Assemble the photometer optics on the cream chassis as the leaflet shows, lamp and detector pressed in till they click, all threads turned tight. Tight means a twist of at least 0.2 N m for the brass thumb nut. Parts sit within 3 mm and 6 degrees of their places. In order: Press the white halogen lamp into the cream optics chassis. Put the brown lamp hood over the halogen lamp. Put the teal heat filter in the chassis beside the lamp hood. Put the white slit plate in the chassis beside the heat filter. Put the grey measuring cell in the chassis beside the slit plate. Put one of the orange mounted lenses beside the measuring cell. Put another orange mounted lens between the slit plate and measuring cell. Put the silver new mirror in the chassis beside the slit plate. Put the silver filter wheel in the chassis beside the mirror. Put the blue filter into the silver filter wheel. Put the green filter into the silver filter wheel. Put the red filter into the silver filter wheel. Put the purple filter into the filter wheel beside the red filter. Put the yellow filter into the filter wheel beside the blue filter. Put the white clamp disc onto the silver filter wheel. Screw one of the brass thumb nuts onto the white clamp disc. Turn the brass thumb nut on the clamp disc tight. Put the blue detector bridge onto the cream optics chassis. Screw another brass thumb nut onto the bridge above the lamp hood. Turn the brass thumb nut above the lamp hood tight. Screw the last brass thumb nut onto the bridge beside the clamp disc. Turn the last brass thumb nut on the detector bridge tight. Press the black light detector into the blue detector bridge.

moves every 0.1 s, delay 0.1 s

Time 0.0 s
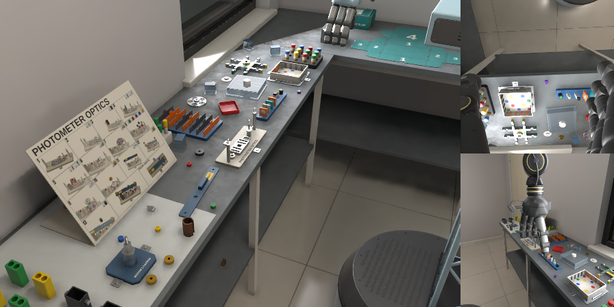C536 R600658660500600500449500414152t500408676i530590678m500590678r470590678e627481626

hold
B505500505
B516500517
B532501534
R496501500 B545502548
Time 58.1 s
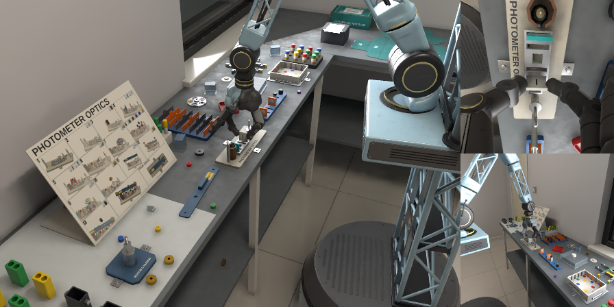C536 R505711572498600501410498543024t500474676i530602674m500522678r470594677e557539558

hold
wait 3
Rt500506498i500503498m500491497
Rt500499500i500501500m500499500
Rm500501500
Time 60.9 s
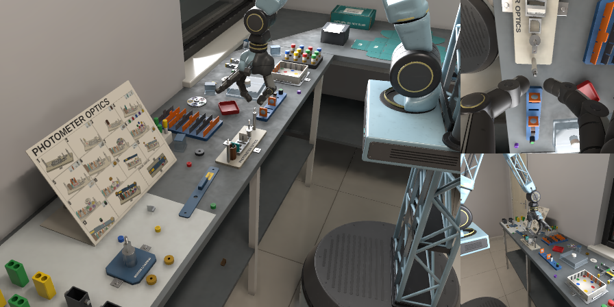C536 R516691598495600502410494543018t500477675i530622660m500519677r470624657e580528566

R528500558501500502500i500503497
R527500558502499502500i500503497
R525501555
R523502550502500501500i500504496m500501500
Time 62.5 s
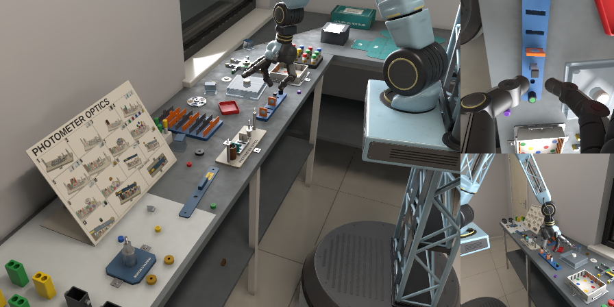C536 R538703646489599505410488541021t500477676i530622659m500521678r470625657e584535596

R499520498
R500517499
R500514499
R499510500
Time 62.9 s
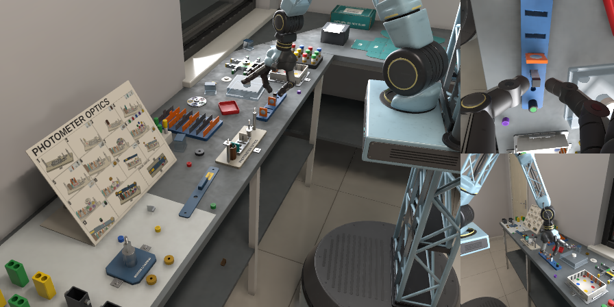C536 R538710645488599506410487542021t500477676i530622659m500521678r470625657e581539600

R500505500
hold
R500500500
hold
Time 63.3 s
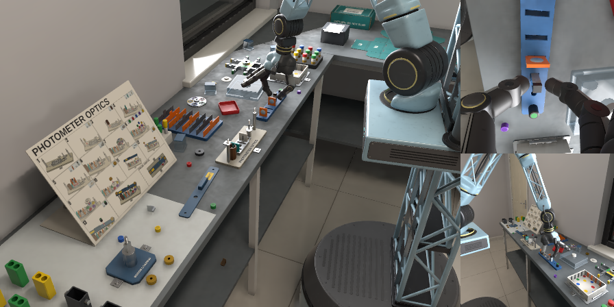C536 R538713645488599506410487542021t500477676i530622659m500521678r470625657e580540602

Rt500503499i500503498m500499500
Rt500506499m500495500
Rt500506500
Rt500505500m500495500
Rt500505500m500495500
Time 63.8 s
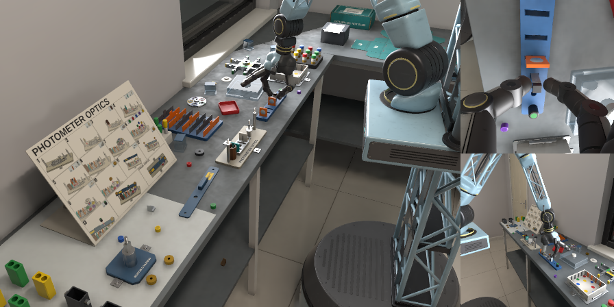C536 R538713645488599506410487542013t500481676i530624657m500518678r470625657e579541602

Rt500502500m500495500
Rt500503499i500499501m500495498r500499501
Rt500506497i500494505m500490495r500494505
R500499500t500510495i500493506m500486493r500493506
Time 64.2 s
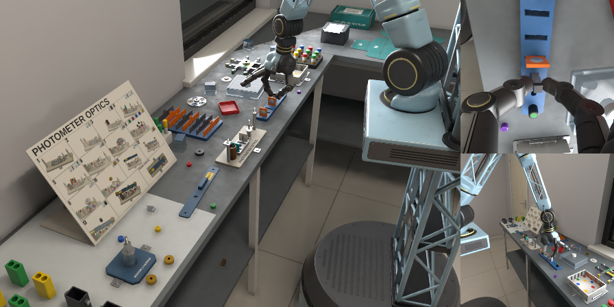C536 R538713645488599506410487542009t500483676i530624657m500515679r470624657e580540602

R500495500t500509496i500492506m500487494r500492506
R500491500t500510497i500492506m500487495r500492506
R500487500t500509497i500492506r500492506
R500484500i500492505r500492505
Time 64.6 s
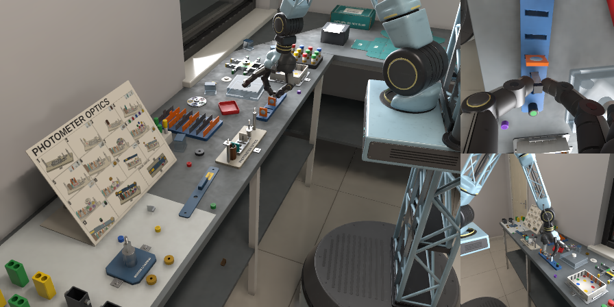C536 R538711645488599506410487542007t500484675i530616664m500514677r470616664e580539601

R500477500i500492505r500492505
R500470499i500492505r500492505
R499466497i500492505r500492505
R497467493i500492505r500492505
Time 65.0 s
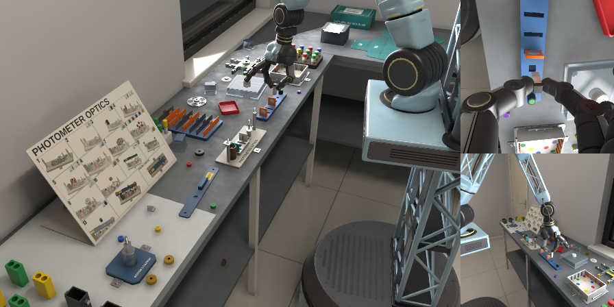C536 R538702645488599506410487542007t500484676i530606670m500515678r470606670e585534594

R493470485i500493504r500492504
R489475477499500499500
R484480465
R480485456
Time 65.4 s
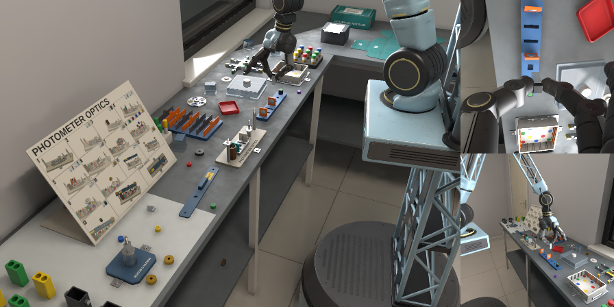C536 R536690641488599506410487542007t500484676i530598675m500515678r470598675e590528583

R476490447
R474495442
R473498440499500499500
R473500439
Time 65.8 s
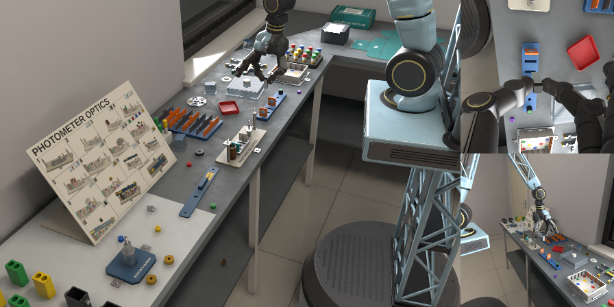C536 R525684618489599506410487542007t500484676i530597676m500515678r470596676e591525571

R473500440
R473500441499499499500
R475499444
R477500449
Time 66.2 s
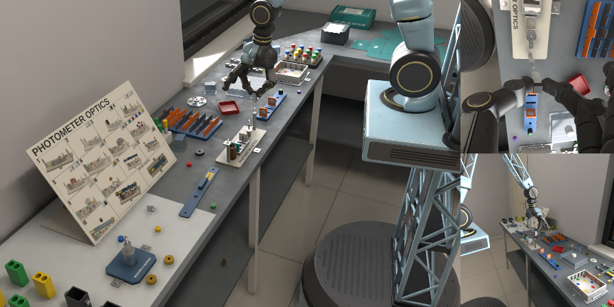C536 R514684593491599505410489542007t500484676i530597676m500515678r470596676e587525561

R481503457
R484507464
R487515471
R489522476
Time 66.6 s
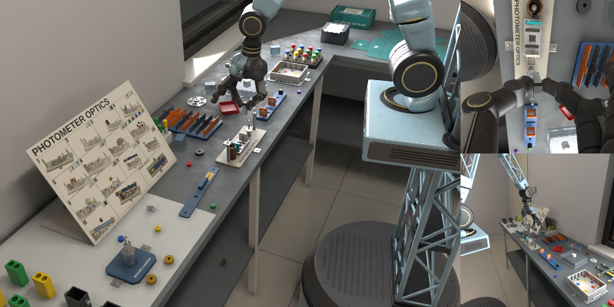C536 R506685574491599505410490542007t500484676i530597676m500515678r470596676e582526555

R492530482
R494533488500500500500
R497531494
R499525497
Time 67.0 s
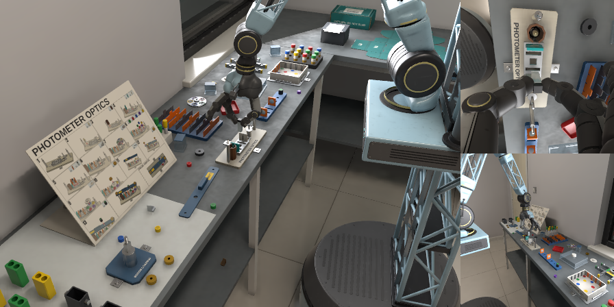C536 R502697566492600505410490542007t500484676i530597676m500515678r470596676e570531552

R500518499
R500513499
R500507500
R501503500
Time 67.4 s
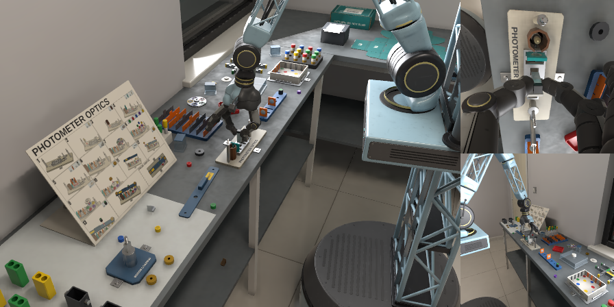C536 R501706565491600505410490542007t500484676i530597676m500515678r470596676e562535552

hold
hold
hold
R500501500
R500502500499500501500
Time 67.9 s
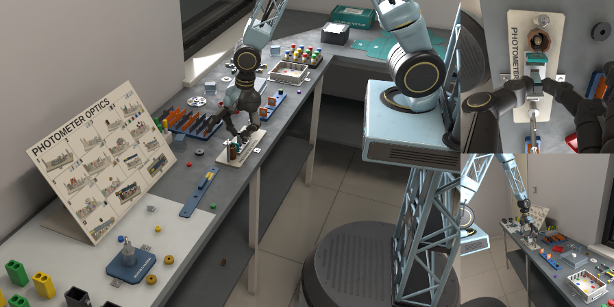C536 R502706565491599505410490542007t500484676i530597676m500514678r470596676e562536552

R500503500
R501503501500500501500
R500504500500500501500
R500505500
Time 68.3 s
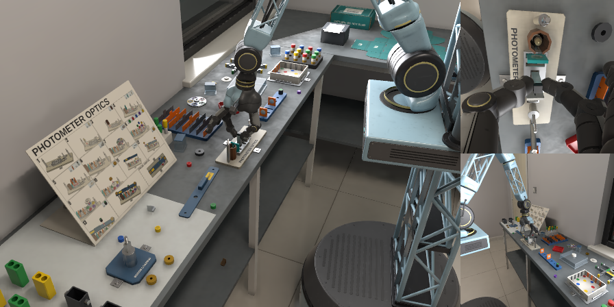C536 R502708565490599504410489542007t500484676i530597676m500514678r470596676e561536553

R500505500
R500504500
R500504500
R501504501
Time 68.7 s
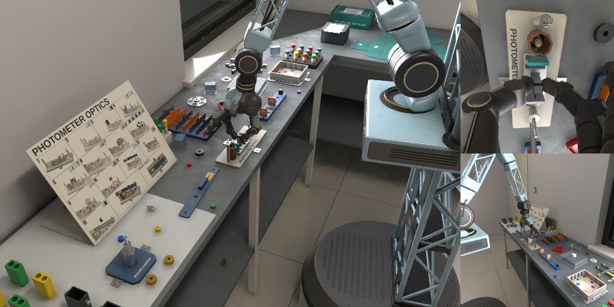C536 R501710564490599504410489542007t500484676i530597676m500514678r470596676e559537554

R501505500
R500504500
R500503500
hold
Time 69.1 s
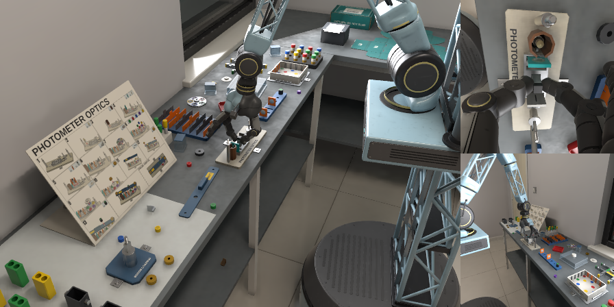C536 R502712565490599504410489542007t500484676i530597676m500514678r470596676e558538554

hold
Rt500505498m500493498r500499500
Rt500499500m500499500r500499500
Rm500501500r500501500
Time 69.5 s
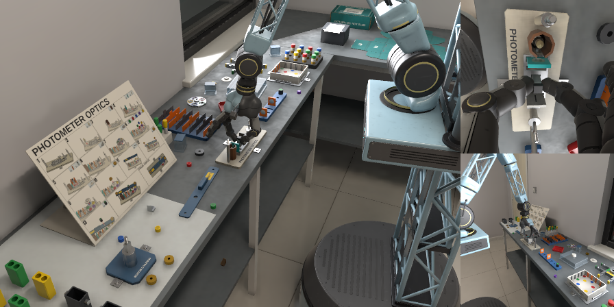C536 R502712565490599504410489542008t500484676i530597676m500515678r470595676e558538554

Rt500499500r500501500
Rt500499500m500501500
Rt500499500
Rt500496500m500503500
hold
Ri500505497r500505497
Ri500515491r500516491
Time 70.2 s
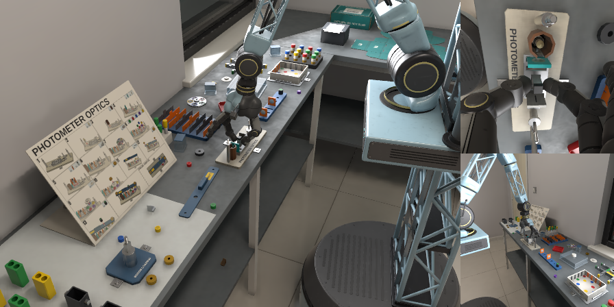C536 R502712565490599504410489542015t500480676i530597676m500519678r470596676e558538554

R500497500i500520487r500517490
R500492500r500516490
R500485500t500497500i500514490m500503500r500514490
R501480500t500493500i500509493m500507500r500511491
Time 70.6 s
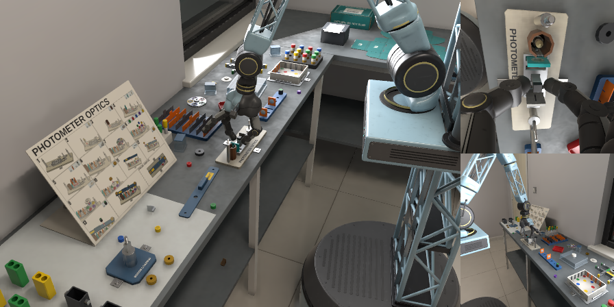C536 R502710565489599504410489542018t500478676i530614665m500519678r470613666e559537554

R501476503t500490500i500506495m500510500
R504473508
R507473516i500504496m500504500r500505496
R511475525r500505496
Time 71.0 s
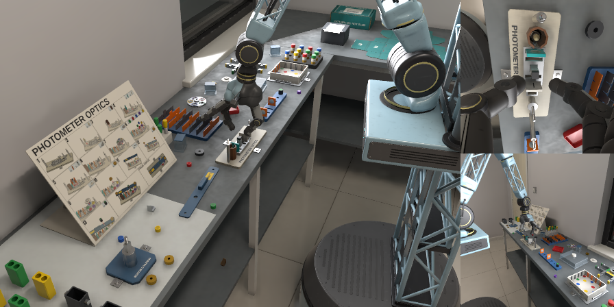C536 R502701566489599504410489542034t500470676i530621660m500528678r470619662e568532554

R515480535500500500500
R520486545501500501500r500503497
R523491551
R525495554501500501500
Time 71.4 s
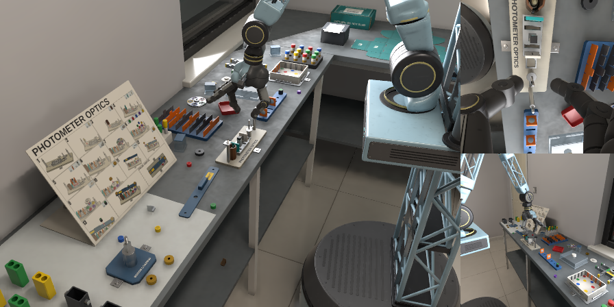C536 R507692577489599504410488542037t500468676i530622660m500529678r470624658e579527560

R525498555501500501500
R525500555e509500518
R524500554501500501500e505501515
R523500554502500501500
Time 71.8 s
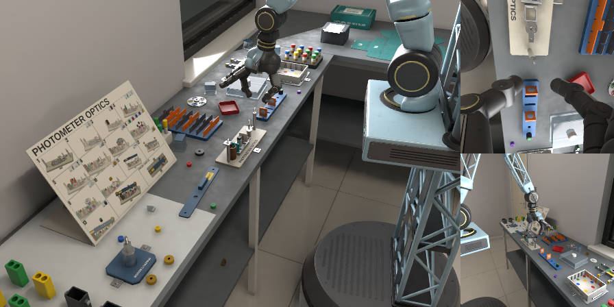C536 R518691600487599505410486542038t500468676i530622660m500529678r470625657e585526569

R524500553
R522502549
R519506542501500501500
R515512534
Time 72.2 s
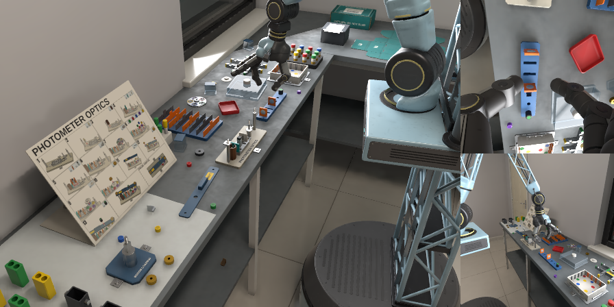C536 R529691625486599506410484541038t500468676i530622660m500529678r470625657e588527578

R513517527
R508522517501501500500
R505523510
R502519504
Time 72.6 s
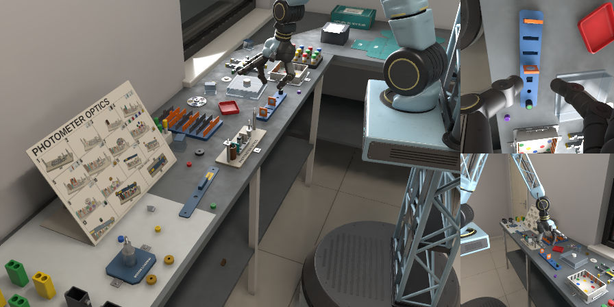C536 R534698637485599507411483541038t500468676i530622660m500529678r470625657e587531588

R501514502
hold
hold
hold
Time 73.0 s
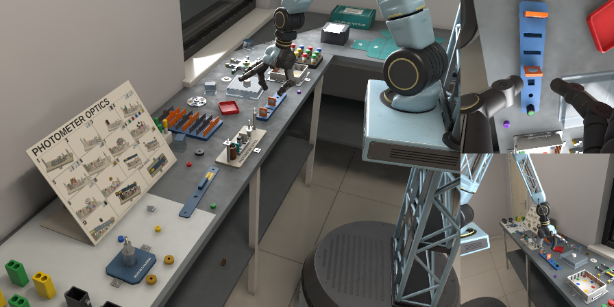C536 R535704638485599507411483542038t500468676i530622660m500529678r470625657e584534593

hold
R500508500500500501500
R500516499
R500519500
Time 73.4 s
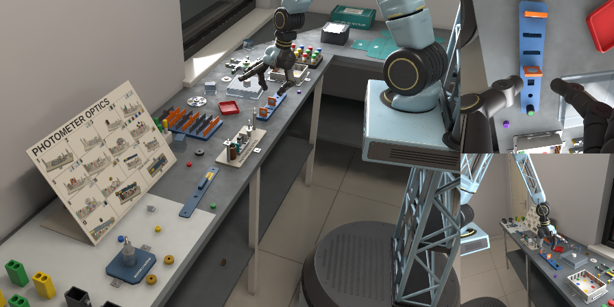C536 R534705638484598508411482542038t500468676i530622660m500529678r470625657e584535594

R499517499
R499514500
R500511500
hold
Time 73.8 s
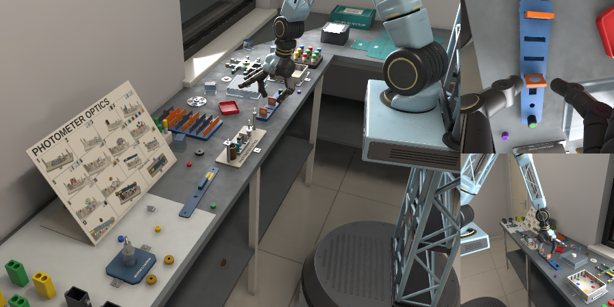C536 R534712638484598507411482542038t500468676i530622660m500529678r470625657e581539600

hold
hold
Rt500504500i500503497m500496500
Rt500505500m500495500
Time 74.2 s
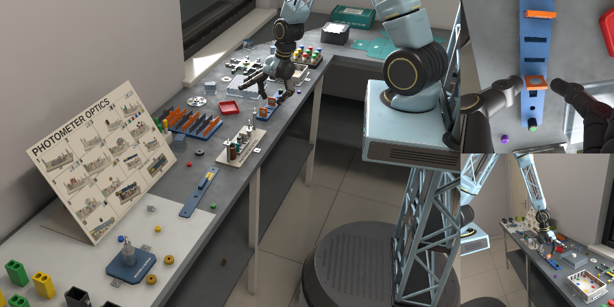C536 R534713638484598508411482542037t500468676i530622660m500529678r470625657e580539601

Rt500505500m500495500
Rt500505500m500495500
Rt500505500m500495500
Rt500502499m500496499
Rt500506497i500501499m500490496r500495504
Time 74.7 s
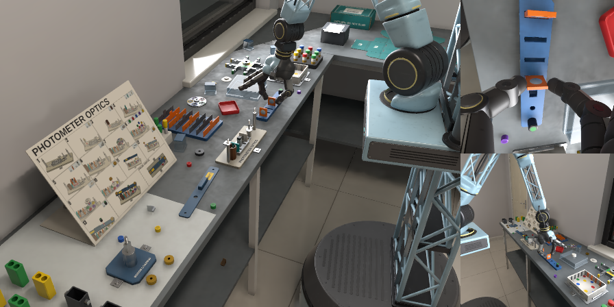C536 R534713638484598507411482542027t500473676i530621660m500524679r470625657e580539601

R500501500t500510496i500497503m500483493r500493506
R500498500t500512496i500493505m500483494r500493506
R500493500i500492506r500492506
R500488500i500492506r500492506
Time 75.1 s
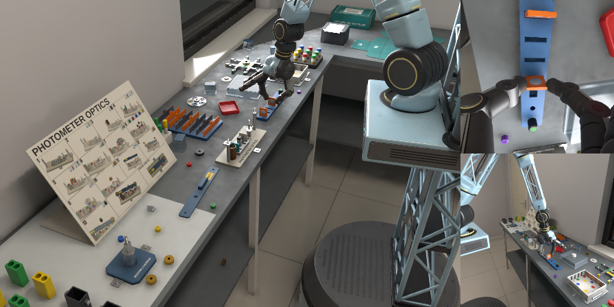C536 R534713638484598507411482542025t500474675i530617664m500522677r470619662e580539601

R500486500i500492505r500492506
R500481500i500494504r500492505
R500473499r500492505
R499467498i500495503r500492505
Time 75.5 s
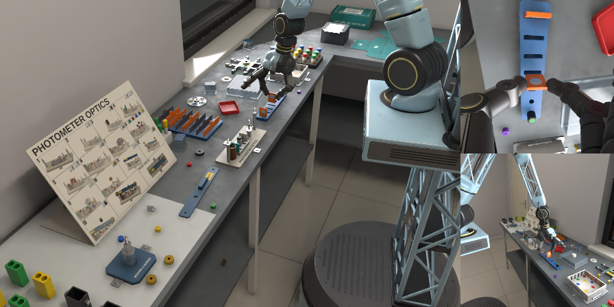C536 R534707638484598507411482542025t500474675i530607671m500522677r470609669e583536596

R498466496i500496502r500492505
R495468490
R492472482i500498501
R487477471i500497502
